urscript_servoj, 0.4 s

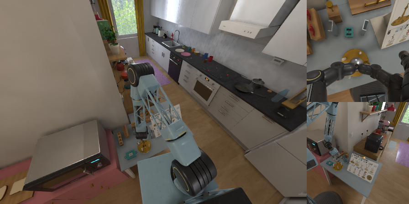R joints -15 60 13 136 34 -41 87, 490 164 236, 37 -6 -93, -15 -99 1, 4, tips 0 -17 158, 30 100 174, 0 10 161, -30 100 174. Torso joints 886. Base. Camera 17 184 1237, 66 -17 -73, -25 -97 0
servoj([-0.2689, 1.0440, 0.2231, 2.3753, 0.5997, -0.7119, 1.5196])
rq_move(249)
set_thumb([0.000, -0.017, 0.158])
set_index([0.030, 0.100, 0.174])
set_middle([0.000, 0.010, 0.161])
set_ring([-0.030, 0.100, 0.174])
set_torso([0.886])
set_base([0.000, 0.000, 0.0000])

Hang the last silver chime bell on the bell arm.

servoj([-0.2407, 1.0729, 0.2521, 2.4361, 0.6508, -0.7983, 1.6288])
rq_move(255)
set_thumb([0.000, -0.013, 0.156])
set_middle([0.000, 0.005, 0.158])
set_base([0.000, 0.000, 0.0001])
